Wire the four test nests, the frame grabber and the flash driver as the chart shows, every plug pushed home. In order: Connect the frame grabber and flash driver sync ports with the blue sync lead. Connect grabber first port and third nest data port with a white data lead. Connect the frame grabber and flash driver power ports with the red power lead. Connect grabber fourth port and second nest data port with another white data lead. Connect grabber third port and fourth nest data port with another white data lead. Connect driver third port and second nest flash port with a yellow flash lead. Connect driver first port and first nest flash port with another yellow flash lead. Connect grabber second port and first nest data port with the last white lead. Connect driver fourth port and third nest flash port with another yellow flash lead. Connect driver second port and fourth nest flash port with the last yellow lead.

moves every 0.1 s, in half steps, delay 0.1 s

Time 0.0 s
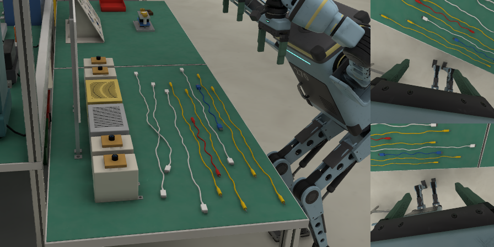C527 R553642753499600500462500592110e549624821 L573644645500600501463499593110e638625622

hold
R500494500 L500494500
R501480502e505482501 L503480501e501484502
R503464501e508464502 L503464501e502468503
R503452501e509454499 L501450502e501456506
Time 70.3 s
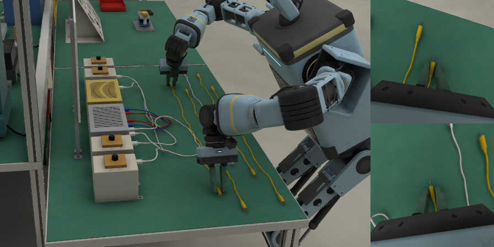C527 R495720765492591541598500520017e542645802 L534721569509591459402500478017e577638540

hold
R499504498500498500484 L500504500500498500483
hold
hold
hold
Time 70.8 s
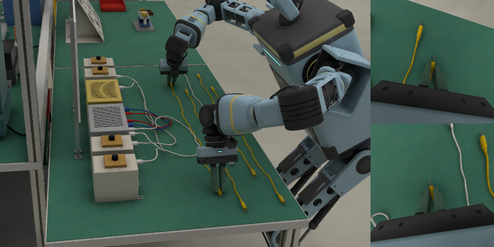C527 R495720765491591541598500521008e542645802 L535721569510590459403500477008e577638540

R498492497 L496492500501502502500
R495472491500496500500 L491472505501506502500
R486450476500488500500 L477450516500514500500
R473440453500476500500e477470476 L457440530499526498500
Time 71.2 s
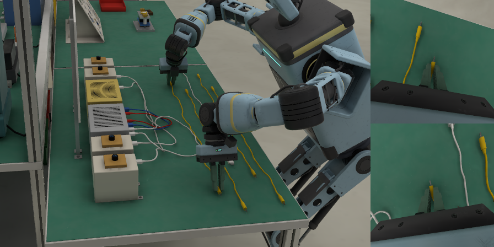C527 R494716763490591541597500523008e541643802 L533717570508591459402499480008e577636540

R464444438500466500500e468464468 L443444538500534500500
R464456438500464500500 L441456539500536500500
R469468442500464500500 L447468533500536500500
R470480448500464500500 L453478530500538500500
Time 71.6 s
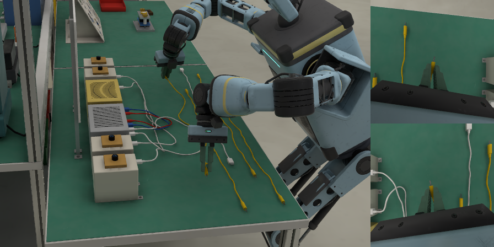C527 R487705751481591538589500545008e535637795 L522706577498591458400500505008e570631545

R472492452500462500500 L459492529500538500500
R473496453500462500500 L459496529500538500500
R475496452498464501500 L460496528500536500500e483490515
R475496452498464501500 L460496528500536500500
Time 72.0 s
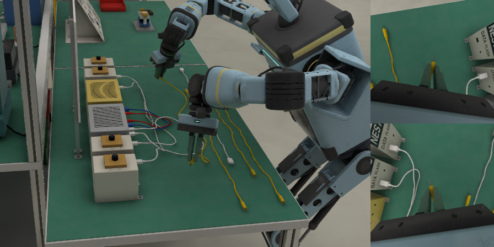C527 R481704740471591531573499568008e530636790 L512704584486591460406500533008e566630549

R475496452498464501500 L460498528500538500500
R475500452500464500500 L460500528500538500500
R475496452500464500500 L459496529501536502500
R475496452500462500500 L459496529502536499500
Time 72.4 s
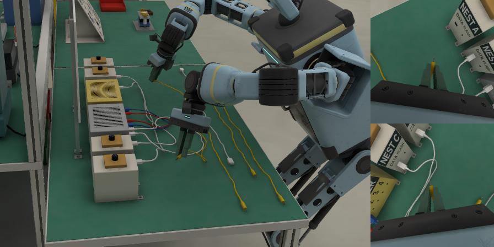C527 R475703728463591521549500587008e527635785 L503703591474590466420500561008e563629551

R474496451498462501500 L461498529502538499500
R474496451498464501500 L461498529500538500500
R476498451500464500500 L461498529500536500500
R476498451500464500500 L460496530500536500500e487494514
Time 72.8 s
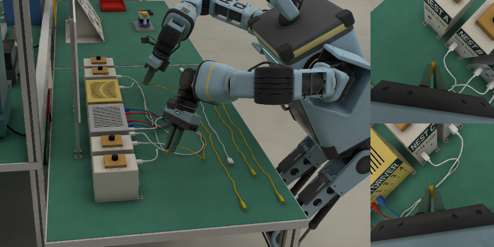C527 R470702719459591511526500596008e524635781 L495703596467591474438500578008e560630554

R475500452500464500500 L460500530500538500500
R473504453498464501500 L459504529500538500500
R470518460498466501500 L458518520500536500500
R465536472500468500500e485514479 L457534509501532502500
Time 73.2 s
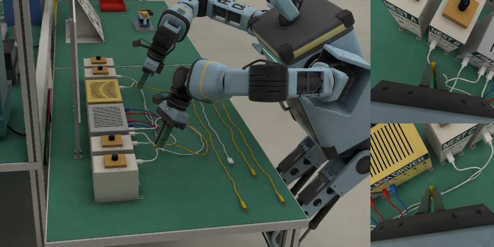C527 R465703708458591500499500600008e520636776 L486703603461591484462500592008e557631557

R465542483500474500500 L462542502501526502500
R471536489500480500500 L468538497500520500500
R481526495500488500500 L480526498500514500500
L493510500
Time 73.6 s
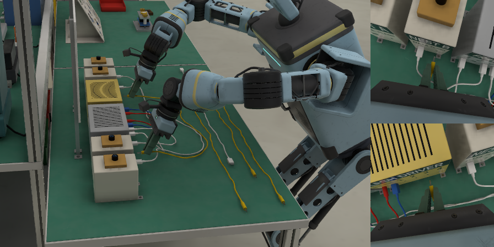C527 R458711705459591492481500598008e518640773 L479711603459591491479500598008e555636557

hold
hold
hold
R489500497 L489500497
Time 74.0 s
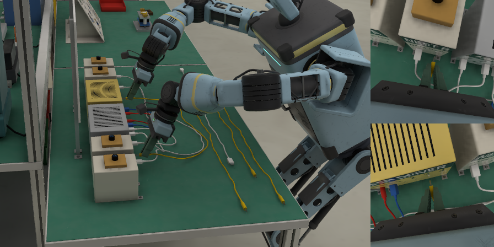C527 R457711705459591492481500598008e518640773 L478712603458591492481500598008e555636557

R481500495 L481500495
R480502493 L481500495
R484500496498500501500 L485500497
R492500498 L492500498
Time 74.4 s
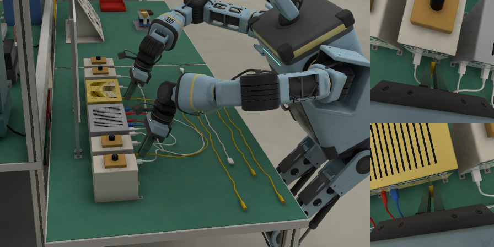C527 R454712704459591492481500598008e517640771 L475712602459591492481500598008e553637559

L495500499
hold
hold
R485500497 L484500496
R475498496500500504500 L475500493499500503500
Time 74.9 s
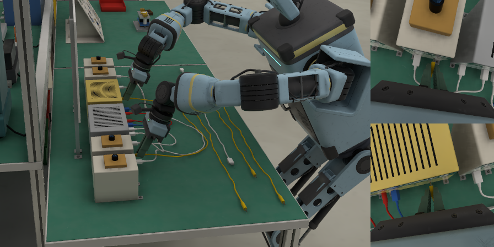C527 R454712704459591492481500598008e517641770 L475712602459591492481500598008e553637559

R467498496 L470500492499500505500
R465498495500500507500 L465498492
R465498495498500508500
L474498494
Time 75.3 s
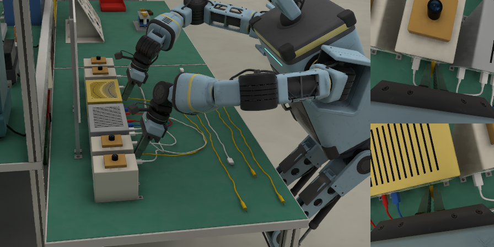C527 R452712703459591492480500598008e516641769 L472712602459591492481500598008e552638561

hold
R475498496
hold
hold
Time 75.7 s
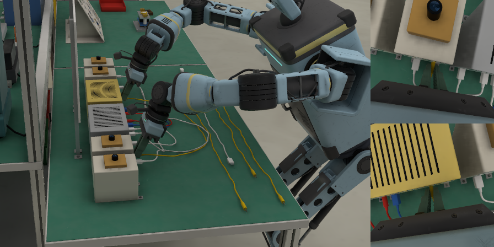C527 R451712703459591492480500598008e516641769 L472712602460591492481500598008e552638561

R485500497499500505500 L484498496500500504500
R496500500498500501510 L496500498501500502510
R500500500500500500509 L500500500500500500509
L503502501
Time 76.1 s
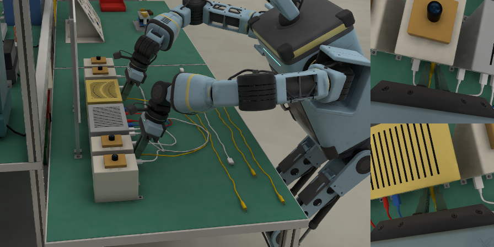C527 R451712703460591492480500598017e516641769 L472712601460591492481500598017e552638560

R504500500
hold
hold
R501500502 L500500500
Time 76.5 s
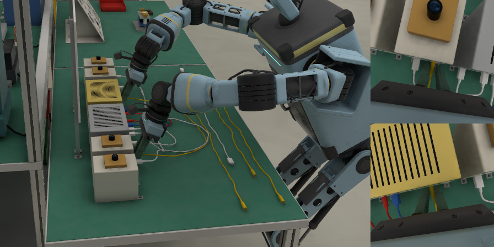C527 R451712703459591492480500598017e516641769 L472712602460591492481500598017e552638560

R506484503 L506484499500498500500
R515464505500504500500 L517464497500496500500
R533454520500514500500e517468525 L535452484500488500500e526462480
R552454537500526500500 L555452468500474500500e537464469
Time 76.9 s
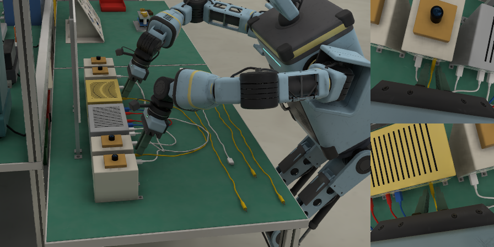C527 R455706705459591494485500599017e518637773 L476706600460591490477500597017e555633558

R558464545500532500500 L565462460501466502500e545470462
R557480543500536500503 L565478457500464500503
R550492538500538500500 L563490457500462500500
R543502535501536497500 L562502459500462500500
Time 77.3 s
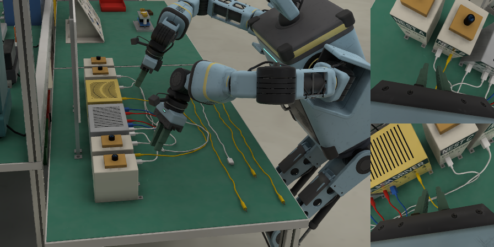C527 R467700715458590504511500599020e523634780 L490700591464591480452500588020e564629550

R543504535501536497500 L560504460500464500500
R543504535502538499503 L560504460499464498503
R543504535500538500500 L560504460500464500500
R542504533500536500500 L559504461500464500500
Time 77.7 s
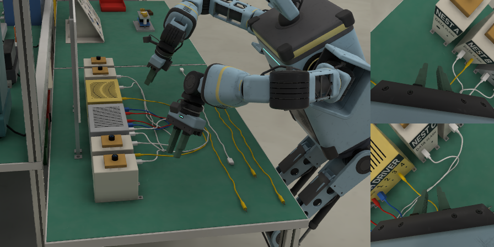C527 R476701722461591516538500593023e526634784 L503701582470591471430500571023e572629544

R544506532502536499500e509496511 L560506460500462500500
R544506532502536499500e509496511 L561506462499462498500
R544504532500536500500e511502515 L561504462499464498500
R544504532500536500500e511502515 L560504463500464500500
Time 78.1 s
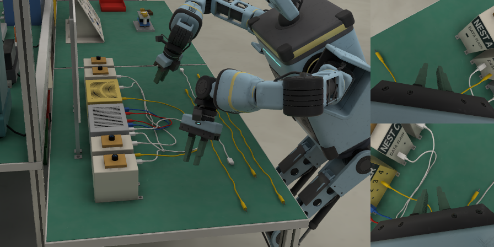C527 R487702730467591527564501577023e528634787 L518702573481591463411500546023e579631540

R545506534500538500500 L561506462500464500500
R546504531502538499500 L561506462500464500500
R546506531502536499500 L561504465498464501500
R544506532500536500500 L562506464497462499500e541508483
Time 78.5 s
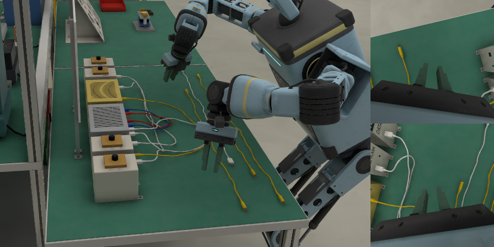C527 R496703736475591534581500559023e530635790 L530703566490591460403499524023e589634535

R545510534500536500500 L562510464499462498500e542512485
R547514533501536497500 L562516464500464500500e548520484
R549518532501536497500 L561522465500466500500e553534481
R546520531500534500500 L559524466500466500500e553540483
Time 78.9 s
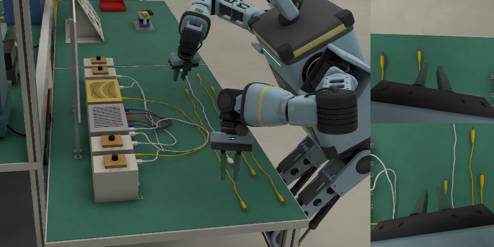C527 R506706744485591540594500535023e534638794 L543706558501591458400499496023e599638531

R537518525500528500500 L548520472499472498500e542528489
R526514517500520500500 L533514481499480498500e528516493
R515508510502510499500 L517506490500490500500e515508498
L507504496500496500500e506502499
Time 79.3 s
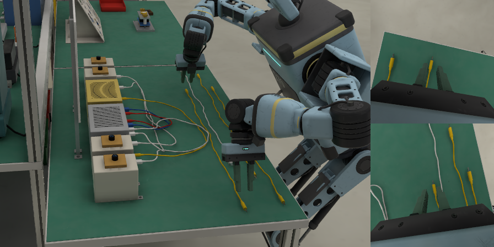C527 R512709748491591541598500520023e537640797 L551709553508591459402500481023e607643529

R500500500500500500500 Le500500500
hold
R500500500500500500496 L500500500500500500496
R501514502 L499514498
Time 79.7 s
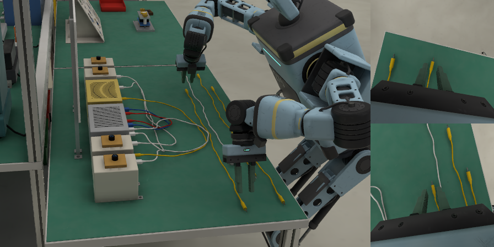C527 R512709748492591541598500520022e537640797 L551710553508591459402500480022e607643529

R499536503500500500495 L497534495500502500495
R499544503 L495544496
R498542501 L498540497
R498534501 L499532498
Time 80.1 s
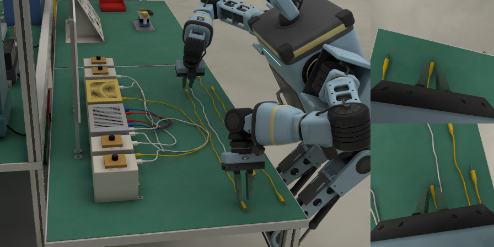C527 R512717748492591542598500520017e535643797 L551718552508591458402500481017e605645529

R500526500 L500524500
R500514500 L500514500
L500506500
hold
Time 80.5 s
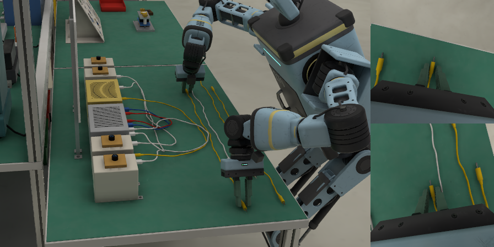C527 R512720748491591542598500520017e535645796 L551721552508591458402500481017e604646530

hold
R500504500500500500483 L500504500500500500483
hold
hold
hold
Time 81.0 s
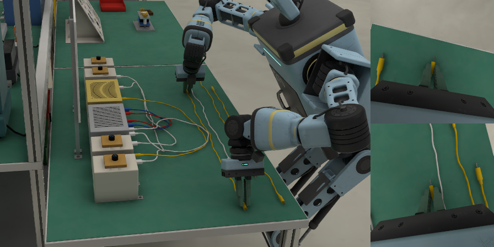C527 R512720748491590542598500520008e535645796 L551721552508591458402500481008e604646530

R497498499e499494498 L496496500
R494478494500496500500e499484498 L489478502500504500500
R485456483500490500500e494476494 L478456506500510500500
R472442463500480500500 L458444515500520500500
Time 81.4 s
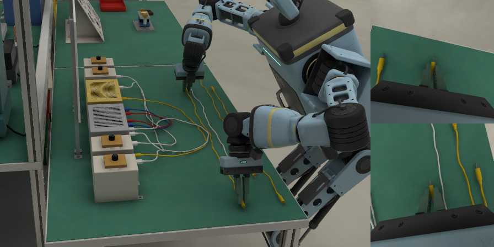C527 R510716747490590541597500523008e534642795 L548716553507591458401500485008e603644530

R456442449500470500500 L439444522500530500500
R451452443500464500500 L431452524500536500500
R453466444500464500500 L435464524500536500500
R457478446498464501500 L443478521500536500500
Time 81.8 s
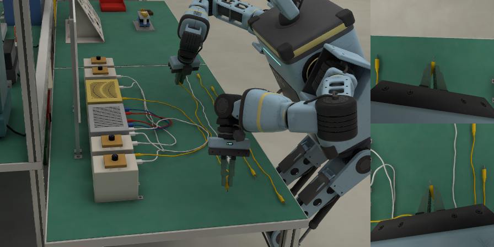C527 R501705735480590538589500547008e528636787 L535706558496591458400500509008e595639532

R460488451498464501500e481484472 L448490518500536500500
R461494453500462500500e482486469 L450494517500538500500e476486510
R461496453500462500500e482490469 L450496517500536500500
R460494451498464501500 L450494517501536502500
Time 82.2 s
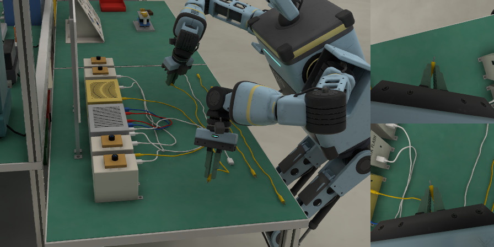C527 R492703724471590531572500569008e524633781 L524704562485591460407500536008e589636534

R462496450498464501500 L451496519500538500500
R463498452500464500500 L451496519500538500500
R463498452500462500500 L451498519500536500500
R463498452500462500500 L452498521500536500500
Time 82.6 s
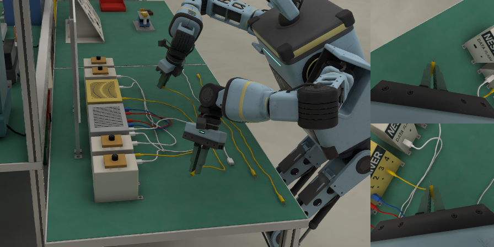C527 R484703714464591522551500586008e520633775 L513703566475591466420501560008e585635536

R463496452498464501500 L452496521500536500500
R464496449498464501500 L451496519501536502500
R464498449500464500500 L452498521503536501500
R464498449500464500500 L452498521500536500500
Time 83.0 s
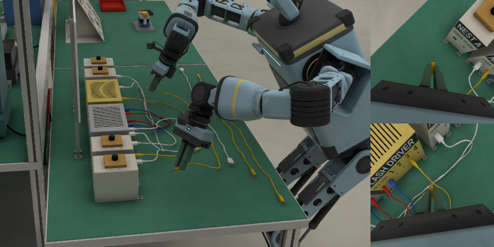C527 R476702703459591511525500597008e518633770 L502703571466591475440500580008e581635538

R463498452498464501500e489500474 L451500519500536500500
R461504453498462501500e489502474 L451504519500538500500
R462512458500464500500 L451512515500536500500e478498513
R460530468500468500500 L451528508500532500500
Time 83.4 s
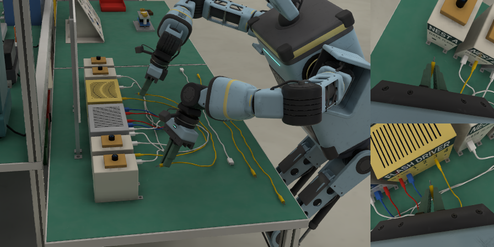C527 R467704692458591498495500600008e515634764 L490704575460591486467500594008e576635541

R460540479498472501500 L457540502500528500500
R466540490498478501500 L467540498500522500500
R478530494500486500500 L477528497500514500500
R491516496500492500500 L490514499
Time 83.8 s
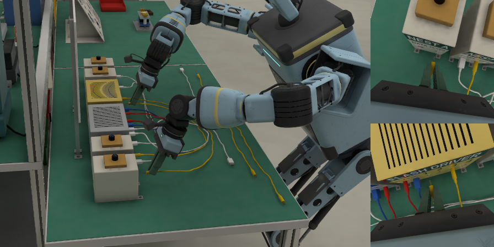C527 R461711689459591492481500598008e514640762 L484711575459591491480500598008e571639543

L497504499501502502500
hold
L502500499
hold
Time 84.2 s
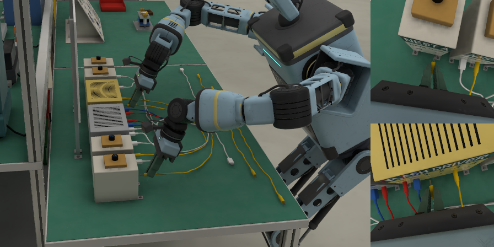C527 R461712689459591491480500598008e513640762 L484712575458591492481500598008e571639542

R497500499 L497500499
R489500497 L487500498
R483500494 L479500496
R481500495 L480498493
R485500497 L485498495
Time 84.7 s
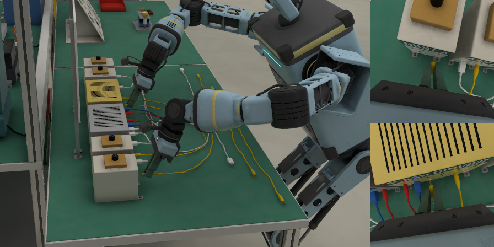C527 R458712688459591491480500598008e513640760 L481712574458591492480500598008e569640544

L492500498
hold
hold
hold
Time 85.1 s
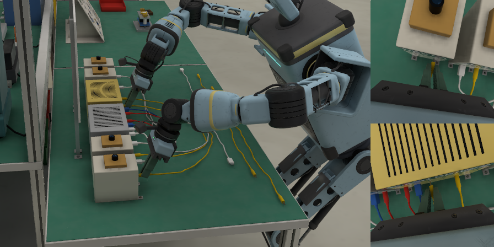C527 R457712688459591492480500598008e513641760 L480712574459591492481500598008e569640544

R485498497499502503500 L489500497
R473498497 L478498494499500503500
R466498494499500505500 L471498494
R465498495 L468498493499500505500
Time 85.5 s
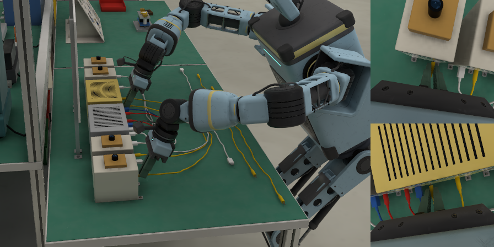C527 R456712688460591492480500598008e512641758 L478712573459591492481500598008e567640546

R465498495 L474498494
hold
hold
hold
R487500498500500504500 L489500497499500503500
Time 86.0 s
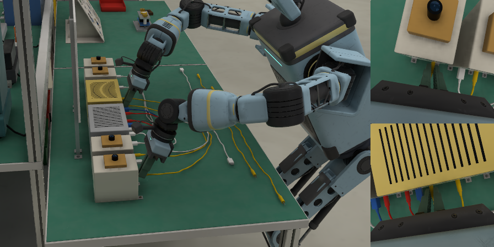C527 R455712688460591492480500598008e512642757 L478712573459591492481500598008e567641546

R498500501501500502510 L500500500500500500510
R501500502500500500509 L502500499500500500509
L503502501
hold
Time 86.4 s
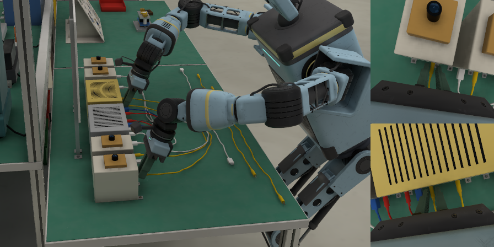C527 R454712688460591492480500598017e512641758 L477712573460591492481500598017e567640545

hold
hold
R500498500 L502496499
R507478505500502500500 L509478504500498500500
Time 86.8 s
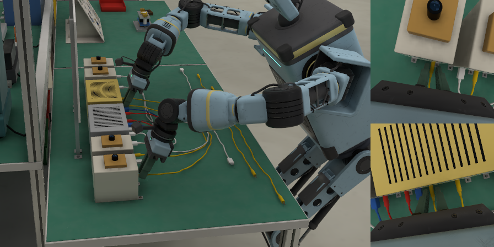C527 R455712688460591492480500598017e512641758 L478712573460591492481500598017e568640545

R515458514500506500500e508472518 L519460510500494500500
R523452540500518500500e516464535 L540452521500484500500e509488495
R531460565500528500503 L558456531500472500503e519468493
R535470584500534500500 L562468536501466502500e512462500
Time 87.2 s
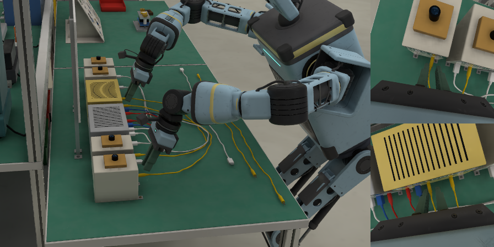C527 R458703694459591496489500599017e516635766 L484704576461591488472500596017e571635543

R538486594500536500500 L560482535500464500506
R537492596500538500500 L554492533500462500500
R541502599502538499505e539494563 L550502531500462500503
R542504600502536499500 L549504529500462500500
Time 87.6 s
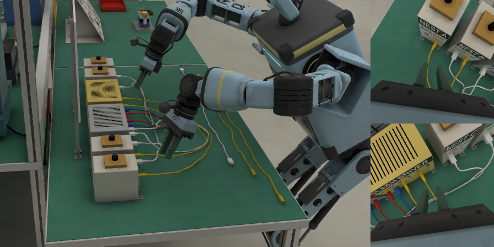C527 R467700714459591507517500599025e523633780 L497700584464591478447500585026e571632544

R541504599500536500503 L551504528500464500500
R541504599500538500500 L549504529500464500500
R542506600502538499500 L549506529500462500504
R541506599502536499500 L549504529500462500500e477488520
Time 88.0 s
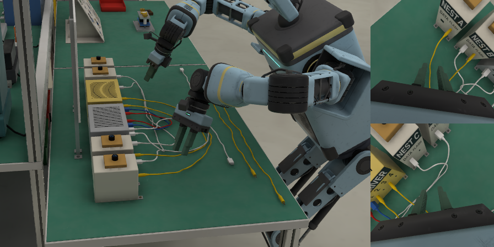C527 R476701736462591518543500590028e534636795 L508701590472591469426500567030e567631547

R543506598500536500500 L551504528500464500500
R543504598500536500500 L552504530500464500500
R544506599502536499500 L553506532500462500500
R541504599502536499500 L550504531500462500500
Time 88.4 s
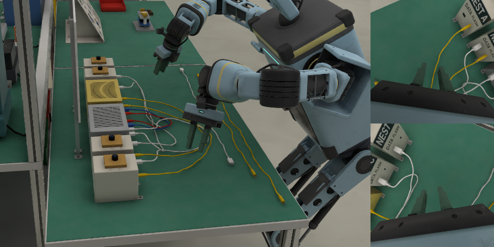C527 R485702758468591527566500575028e548641806 L519702597481591463410500545030e563630551

R543504598500536500500 L550506531500464500500
R543506598500538500500 L550506531500464500500
R543508598502538499500 L550506531500462500500e475498528
R543512598502536499500 L553512532500462500500
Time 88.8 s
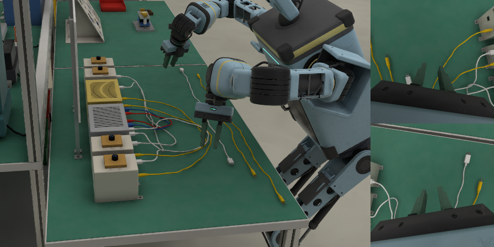C527 R494704779477591535584500554028e564647814 L530703603492591459402499518030e557630556

R542514596500536500500 L554518533500464500500
R542518592500536500500 L551522533500464500500
R538520582502532499500e553526508 L547522528500468500500
R531518565502526499500 L536518523500474500500
